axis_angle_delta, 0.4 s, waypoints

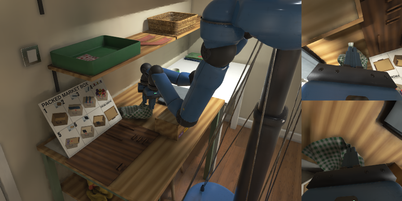R 611 -159 57, 4 3 -100, -78 -62 -5, 2. L 479 -23 123, 14 -2 -99, 57 82 6, 2. Base. Camera -124 996 815, 45 -75 -48, -86 -51 0

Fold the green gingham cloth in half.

right position: 0.0 -0.1 0.2; rotation: 0.17 -0.21 -0.96 0.4; gripper: 0.0
left position: 0.0 0.0 0.0; gripper: 0.1
base: 0.0 0.0 0.0
